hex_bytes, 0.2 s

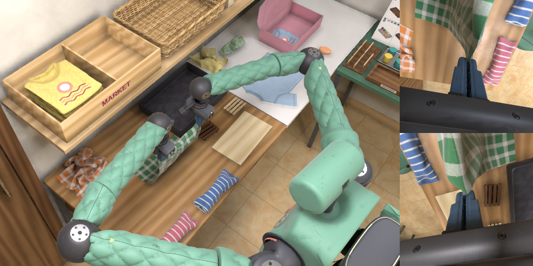R 46 1374 1102, 0 100 0, -76 0 65, 3. L -104 1374 922, 0 100 0, 77 0 -64, 2. Base. Camera 2474, 3 80 61, 100 -4 0

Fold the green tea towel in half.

7D77446C7800800800FB07D68B56CA800800800FF0800800800
